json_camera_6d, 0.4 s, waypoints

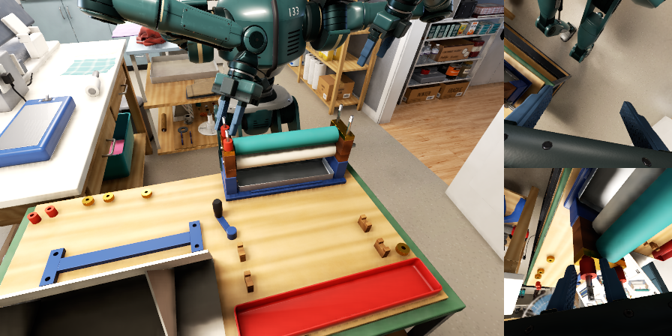R -64 -98 665, -30 93 21, 83 36 -42, 32. L 346 -320 775, -16 60 78, 75 -44 49, 94. Base. Camera 548, -1 -75 -66
{"right": {"position": [-0.064, -0.098, 0.665], "rotation": [0.469, -0.049, 0.882, 0.832, 0.361, -0.422], "gripper": 0.032}, "left": {"position": [0.346, -0.320, 0.775], "rotation": [-0.637, -0.667, 0.385, 0.754, -0.436, 0.491], "gripper": 0.094}, "base": [0.000, 0.000, 0.000]}

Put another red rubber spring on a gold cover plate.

{"right": {"position": [-0.090, -0.149, 0.609], "rotation": [0.506, -0.020, 0.863, 0.797, 0.394, -0.458], "gripper": 0.032}, "left": {"position": [0.417, -0.298, 0.749], "rotation": [-0.353, -0.782, 0.513, 0.932, -0.243, 0.269], "gripper": 0.094}, "base": [0.000, 0.000, 0.000]}
